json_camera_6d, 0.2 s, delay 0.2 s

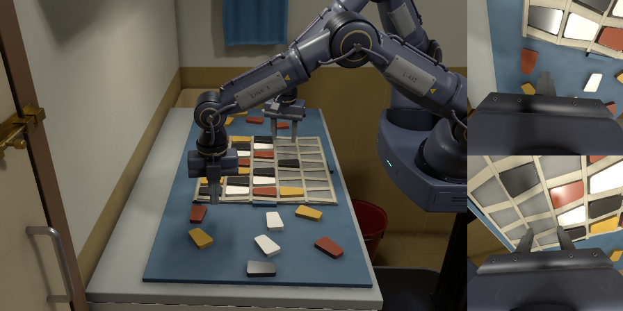R 152 -57 1318, 5 81 58, -95 -14 27, 48. L -45 101 1027, 2 88 48, 100 -5 6, 0. Base. Camera 650, -2 -88 -48
{"right": {"position": [0.152, -0.057, 1.318], "rotation": [-0.303, 0.563, -0.769, -0.952, -0.138, 0.274], "gripper": 0.048}, "left": {"position": [-0.045, 0.101, 1.027], "rotation": [-0.073, -0.477, 0.876, 0.997, -0.049, 0.056], "gripper": 0.000}, "base": [0.000, 0.000, 0.000]}

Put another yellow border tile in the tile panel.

{"right": {"position": [0.147, -0.093, 1.384], "rotation": [-0.493, 0.502, -0.710, -0.868, -0.228, 0.441], "gripper": 0.048}, "left": {"position": [-0.052, 0.111, 1.012], "rotation": [-0.199, -0.468, 0.861, 0.980, -0.111, 0.166], "gripper": 0.039}, "base": [0.000, 0.000, 0.000]}
